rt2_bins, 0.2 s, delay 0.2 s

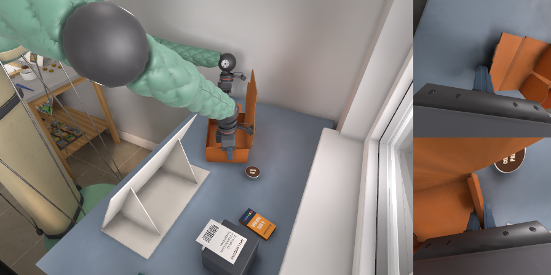R 787 -145 39, 9 -1 -100, -11 -99 0, 9. L 813 254 20, -3 -25 -97, -10 -96 26, 0. Base. Camera 695 -821 700, 1 77 -64, 100 -4 -4

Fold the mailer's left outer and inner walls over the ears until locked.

0 128 128 128 128 128 128 255 127 120 139 128 128 128 255 128 128 128
